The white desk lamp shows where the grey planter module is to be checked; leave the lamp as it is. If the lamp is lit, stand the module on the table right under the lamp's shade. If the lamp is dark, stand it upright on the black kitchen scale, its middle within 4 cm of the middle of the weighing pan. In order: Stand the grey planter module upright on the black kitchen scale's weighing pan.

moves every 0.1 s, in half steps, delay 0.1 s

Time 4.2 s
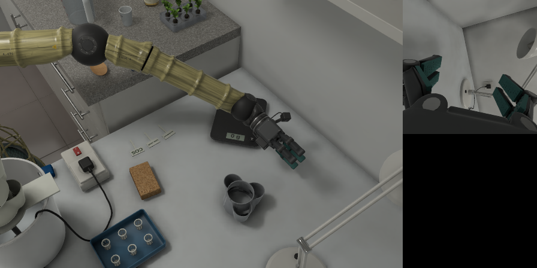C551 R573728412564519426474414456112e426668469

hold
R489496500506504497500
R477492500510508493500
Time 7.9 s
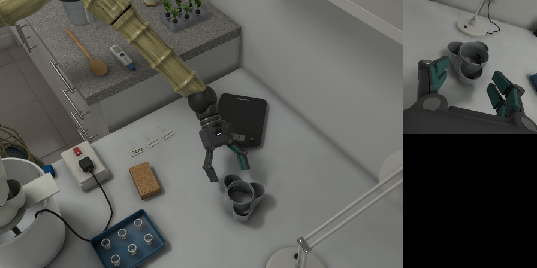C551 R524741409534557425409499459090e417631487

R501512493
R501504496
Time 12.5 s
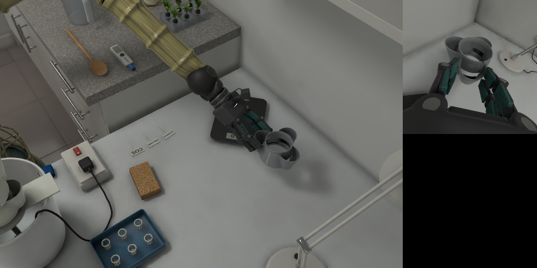C551 R545718427571557459450500413054e412619492

R514482545500462500500
R509486545500462500500
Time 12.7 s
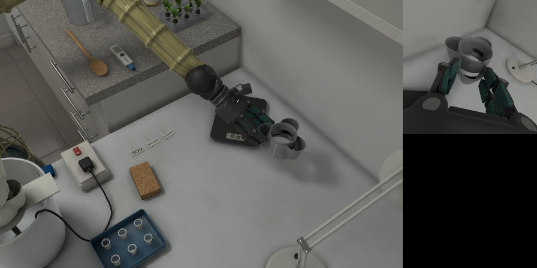C551 R547717432576557470463499407054e410623498

R501492547500462497500
R494502548500462497500
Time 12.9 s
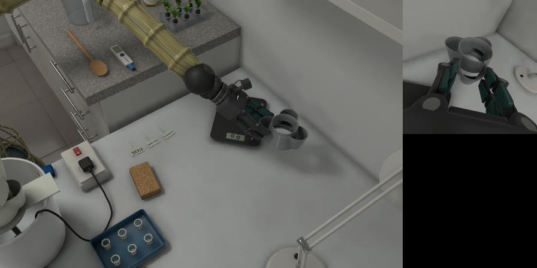C551 R548716437580558481477500403054e410627503

R484510552500462497500
R475516554500464500500
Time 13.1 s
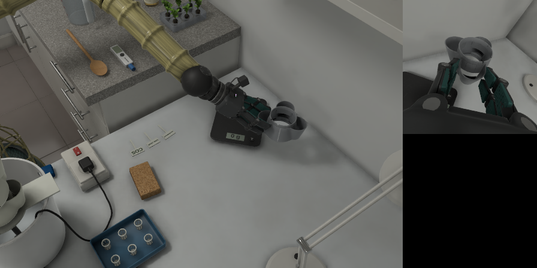C551 R547716442582557492491500400054e409632507

R463526557500462500500
R455536559500462500500
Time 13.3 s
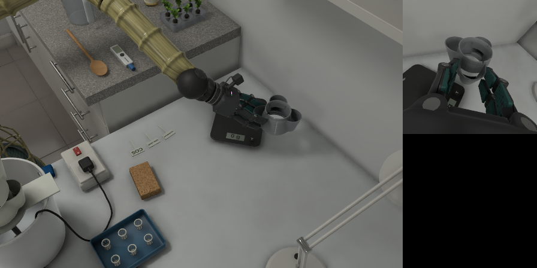C551 R544718449582557504505500400054e408635510

R443548562500464500500
R436554564500466500500
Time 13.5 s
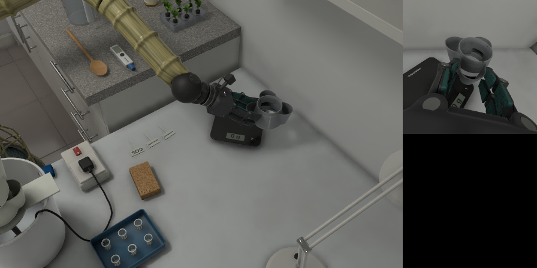C551 R539723455581557515519499402054e407637513

R436556558501470499500
R443556548503476500500
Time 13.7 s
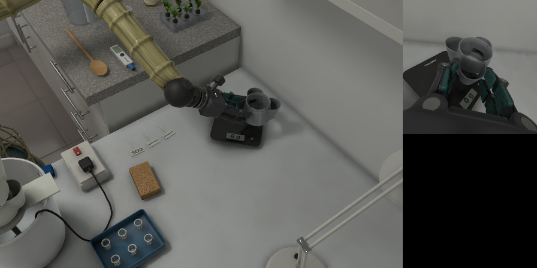C551 R532729462579557525531499405054e405640517

R458550534501484501500
R470540521500490500500
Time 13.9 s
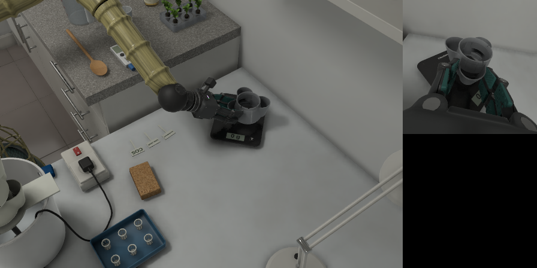C551 R526734467576556531538500408054e404643520

R482528513500494500500
R490518504
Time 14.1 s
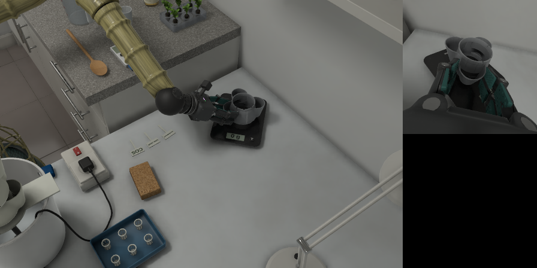C551 R523739469575556534541500409054e403645521

R496508501
hold
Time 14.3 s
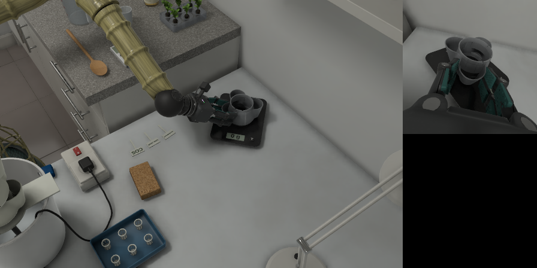C551 R523740469575557534542500409054e403647521

R500500500
hold
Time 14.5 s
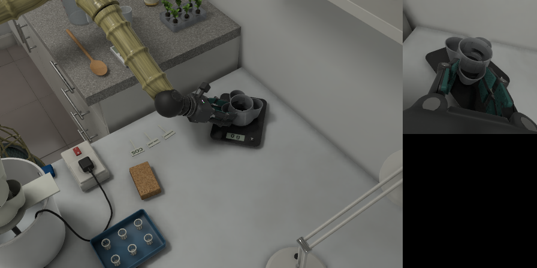C551 R523740469575557534542500409054e403647521

hold
hold
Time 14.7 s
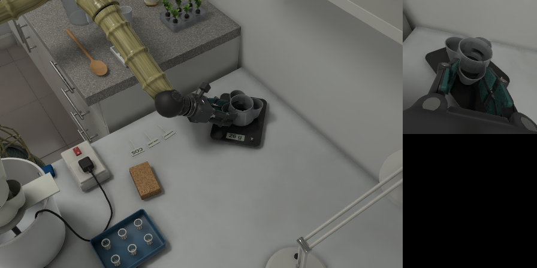C551 R523740469575557534542500409054e404647521

hold
hold
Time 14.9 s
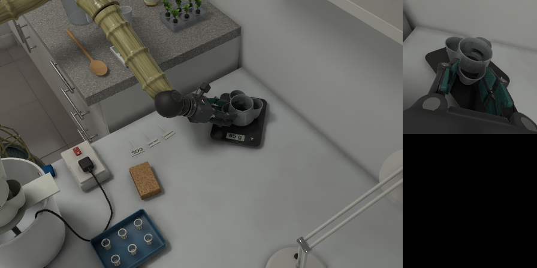C551 R523740469575557534542500409054e404647521

hold
R500500500500500500512
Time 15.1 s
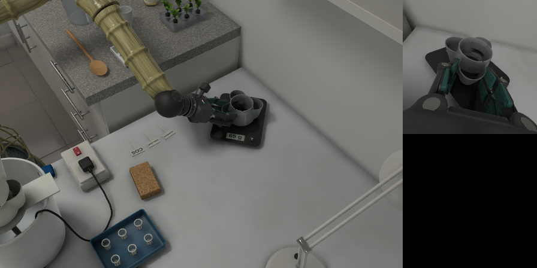C551 R523740469575557534541500409054e404647521

hold
hold
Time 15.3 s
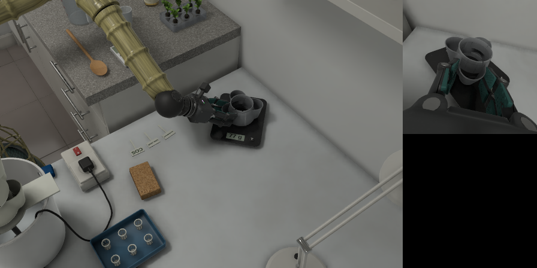C551 R523741469575557534542500409060e404647521

hold
R492492497500500500524
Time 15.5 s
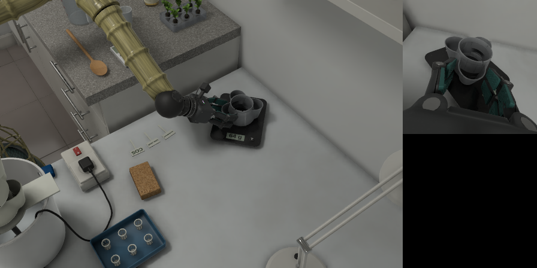C551 R523741469575557534541500409066e404647521

R480482492
R467466487500500500521
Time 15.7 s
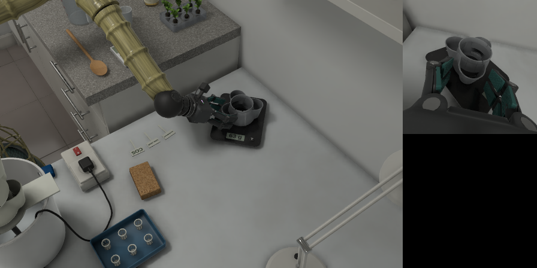C551 R522740468575557534541500409087e404647521

R456450482
R450440479500500500508
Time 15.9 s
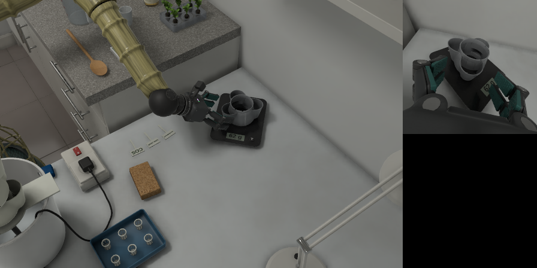C551 R518736467575557534541500409098e402644522

R450438479
R458444483500500500508
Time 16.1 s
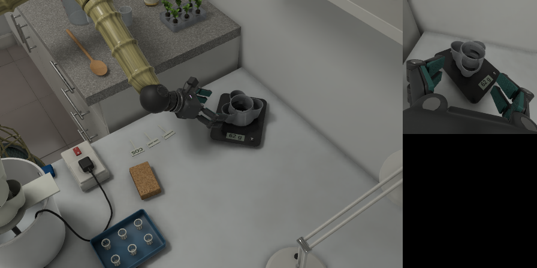C551 R512729464575556534541500409105e400639524

R469456486
R477468492
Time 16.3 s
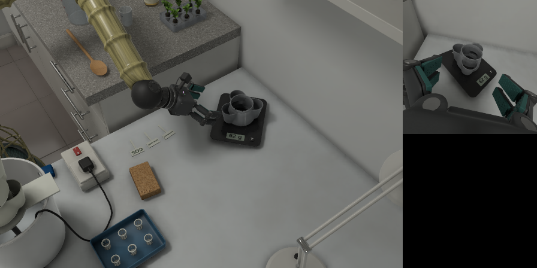C551 R508723462575556534541500409112e398634525

R486480494
R492490497
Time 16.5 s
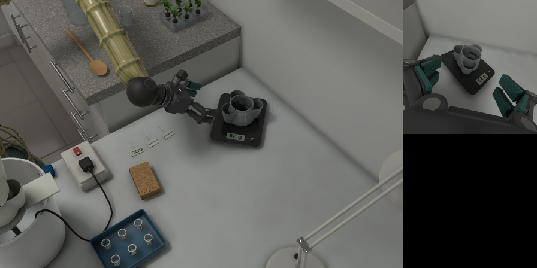C551 R506720461575556534541500409112e397632525

hold
R500498500
